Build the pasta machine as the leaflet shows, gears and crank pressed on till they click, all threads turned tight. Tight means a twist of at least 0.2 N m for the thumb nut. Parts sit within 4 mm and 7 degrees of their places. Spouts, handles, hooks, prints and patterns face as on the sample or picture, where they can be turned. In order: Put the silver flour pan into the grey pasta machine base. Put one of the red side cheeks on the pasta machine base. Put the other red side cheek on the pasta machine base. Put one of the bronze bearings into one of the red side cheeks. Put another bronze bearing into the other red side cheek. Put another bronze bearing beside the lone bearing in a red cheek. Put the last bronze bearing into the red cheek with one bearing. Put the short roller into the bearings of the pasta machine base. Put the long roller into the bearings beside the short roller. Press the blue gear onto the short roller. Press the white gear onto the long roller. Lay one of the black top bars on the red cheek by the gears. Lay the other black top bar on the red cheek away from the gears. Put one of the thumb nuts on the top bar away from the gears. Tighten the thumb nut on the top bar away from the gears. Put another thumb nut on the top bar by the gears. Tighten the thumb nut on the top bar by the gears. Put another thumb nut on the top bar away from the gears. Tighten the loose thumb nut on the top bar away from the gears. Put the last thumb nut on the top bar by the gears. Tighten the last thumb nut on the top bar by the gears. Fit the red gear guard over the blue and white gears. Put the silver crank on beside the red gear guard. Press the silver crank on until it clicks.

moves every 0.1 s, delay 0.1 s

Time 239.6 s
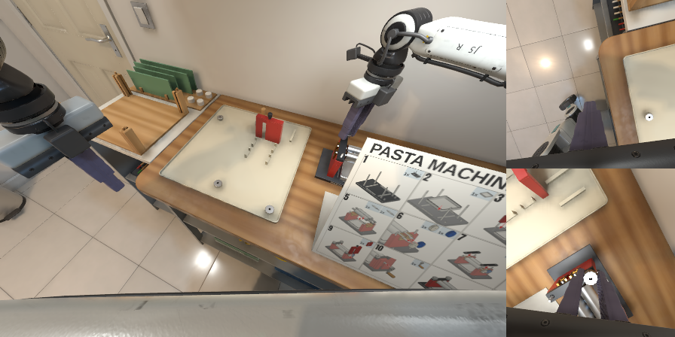C552 R575600356500600500594500534025e610530290 L427588302501600500549500587000e370536256

R500502500500551500500
R500501500500551500500
R500501500500552501500
R500501500500552501500
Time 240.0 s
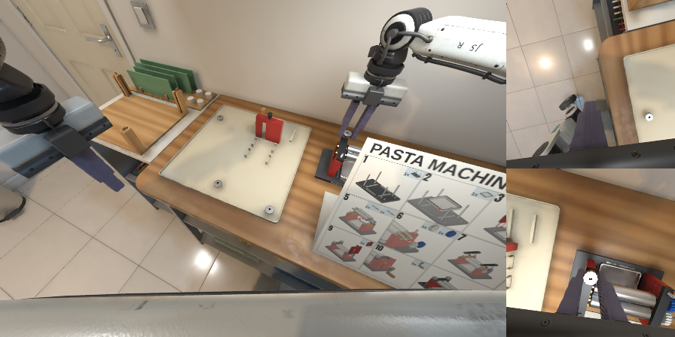C552 R575600356500600500595500468025e609528289 L427588302501600500549500587000e370536256

R500501500500552500500
R500501500500551500500
R500501500500551501500e499494500
R500501500500551501500
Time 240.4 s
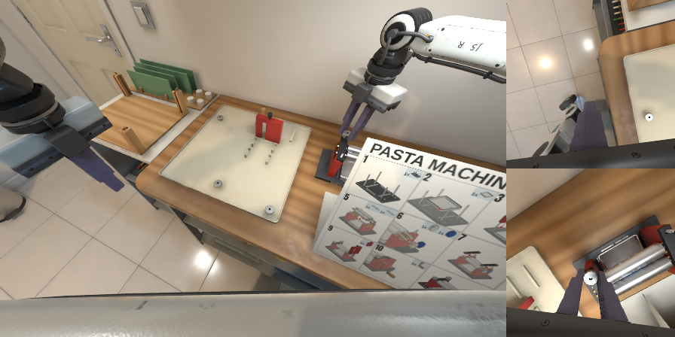C552 R575600356500600500545500411025e609528289 L427588302501600500549500587000e370536256

R500501500500551500500
R500501500500551500500
R500501500500551500500
R500501500500548500500
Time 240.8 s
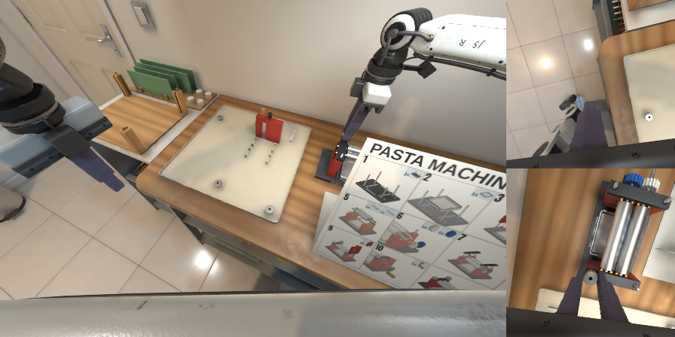C552 R575600356500600500460500408025e609526289 L427588302501600500549500587000e370536256

R500501500500530500500
hold
hold
hold
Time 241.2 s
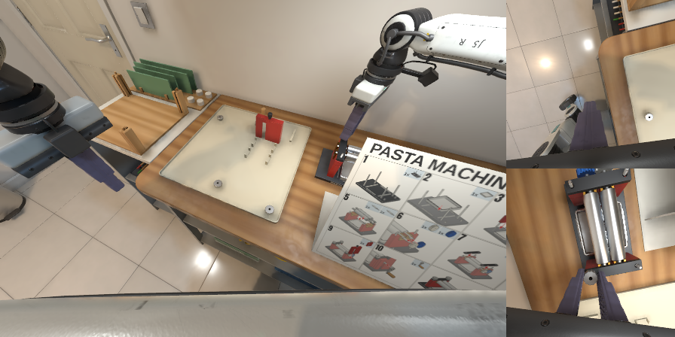C552 R575600356500600500430500429025e609525289 L427588302501600500549500587000e370536256

R500501500500500500510
hold
hold
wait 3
R500500500500487500500
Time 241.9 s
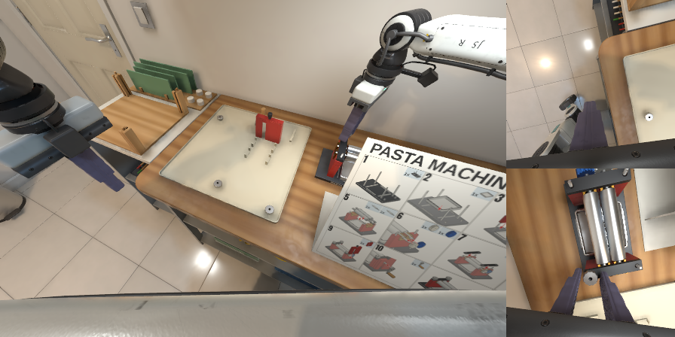C552 R575600356500600500430500429035e609525289 L427588302501600500549500587000e370536256

R500500500500465500500
R500500500500451500500
R500500500500447500500
R500500500500446500500
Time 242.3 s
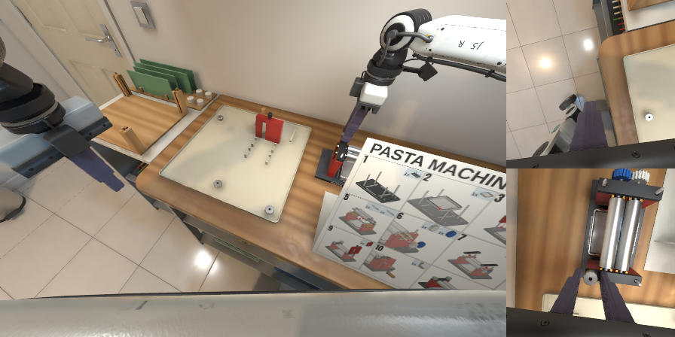C552 R575600356500600500468500405035e609526289 L427588302501600500549500587000e370536256

R500500500500446500500e500500500
R500500500500446500500
R500500501500445500500
R500500500500445500500
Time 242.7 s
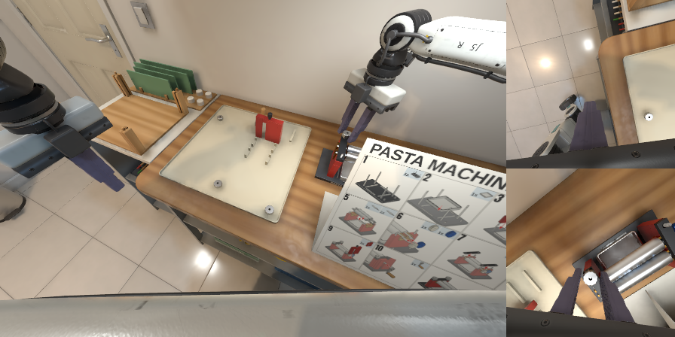C552 R575601356500600500547500412035e609527289 L427588302501600500549500587000e370536256

R500500500500446500500
R500500500501446500500
R500500500501446500500
R500500500500446500500e500500500
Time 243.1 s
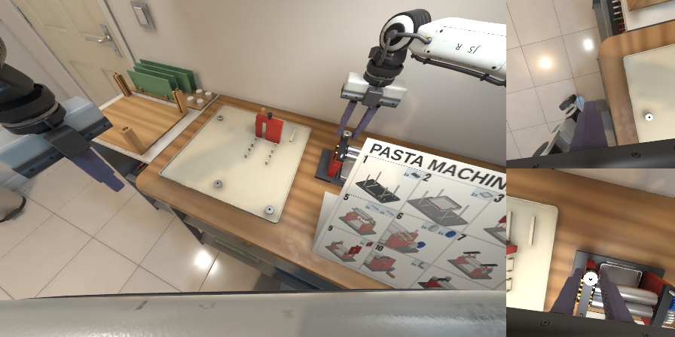C552 R575601356500600500594500465035e610529289 L427588302501600500549500587000e370536256

R500500500500446500500
R500500500500445500500
R500500500500445500500
R500500501500446500500
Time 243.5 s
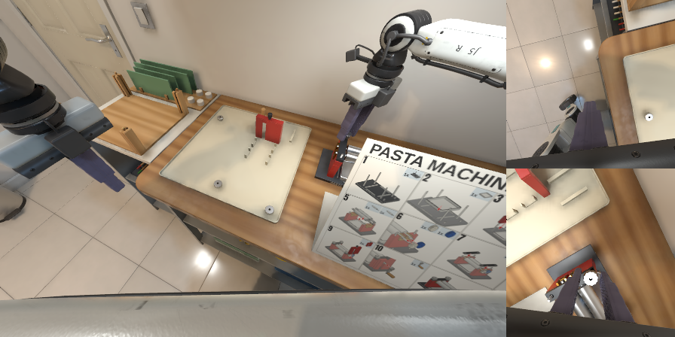C552 R575601356500600500584500555035e610530289 L427589302501600500549500587000e370536256

R500500500500446500500
R500500499500446500500e500499500
R500500500500446500500
R500500500500446500500
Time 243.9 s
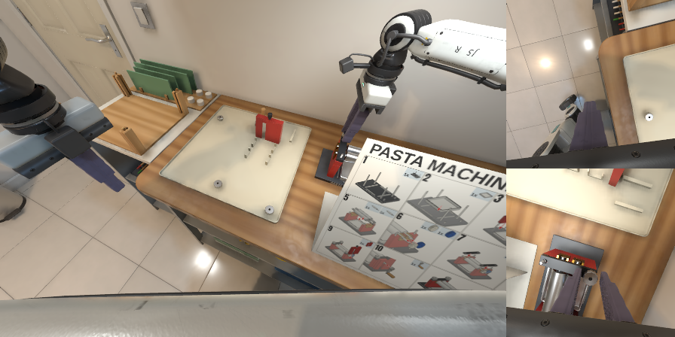C552 R575601356500600500517500599035e610531289 L427588302501600500549500587000e370536256

R500500500500445500500
R500500500500445500500
R500500500500446500500
R500500500501446500500
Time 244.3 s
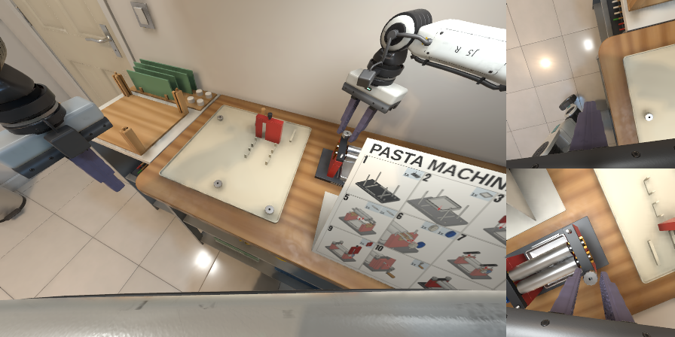C552 R575601356500600500438500579035e610532290 L427588302501600500549500587000e370536256

R500500500501446500500e501499499
R500500500500446499500
R500500500500446499500
R500500500500458500500
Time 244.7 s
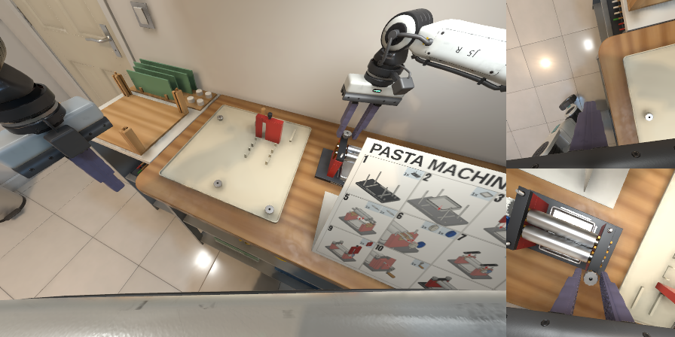C552 R575600356500600500400500509035e610532289 L427588302501600500549500587000e370536256

R500501500500480500500
R500500500500495500500
hold
hold
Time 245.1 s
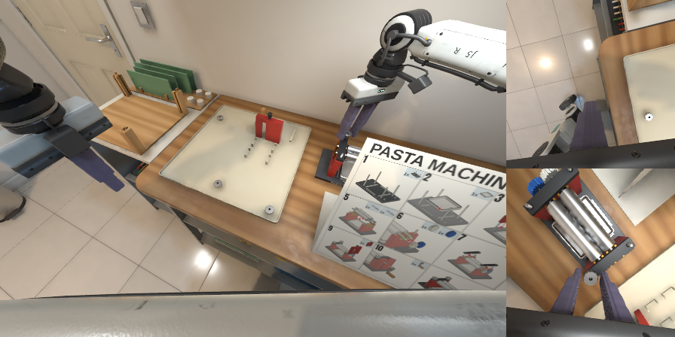C552 R575601356500600500404500470035e610533289 L427588302501600500549500587000e370536256

R500500500500500500465
hold
hold
hold
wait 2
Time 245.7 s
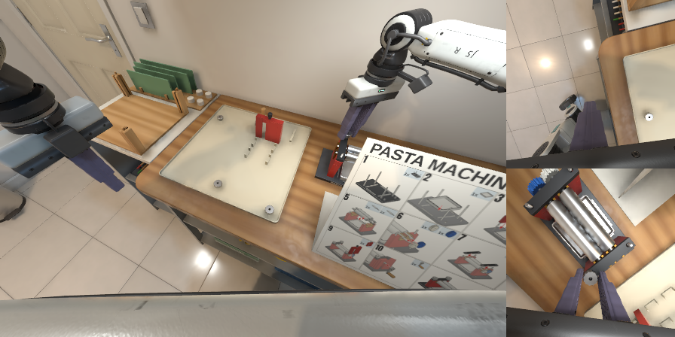C552 R575600356500600500405500470029e610533289 L427588302501600500549500587000e370536256

R500500500500512500500
R500500500500534500500
R500500500500550500500
R500500500500554500500e499497501
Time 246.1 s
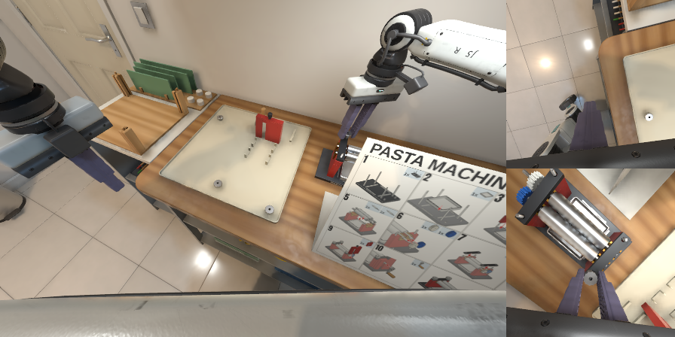C552 R575600356500600500401500484025e610533289 L427588302501600500549500587000e370536256

R500500500500554500500
R500500500500554500500
R500500500500555500500
R500500500500555500500e499495500
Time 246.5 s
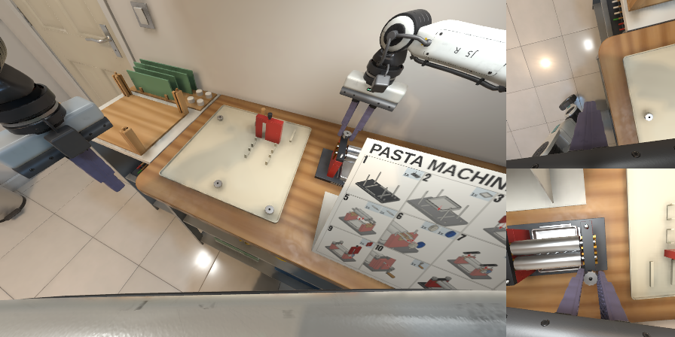C552 R575601356500600500427500569025e610532289 L427588302501600500549500587000e370536256

R500500500500554500500
R500500500500554501500
R500500500500555501500
R500500500500555500500
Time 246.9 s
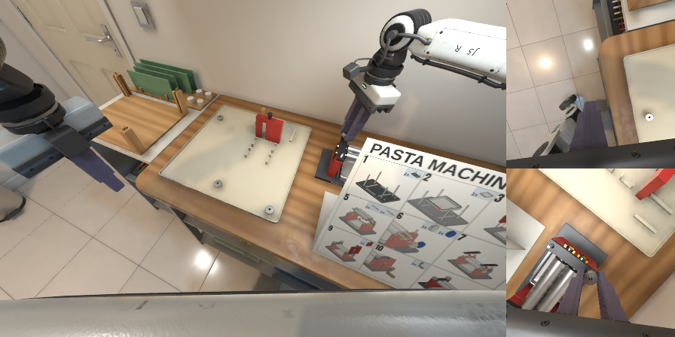C552 R575601356500600500502500600025e610531289 L427588302501600500549500587000e370536256

R500500500500554500500
R500500500500554500500
R500500500500555500500e499495500
R500500500500555500500
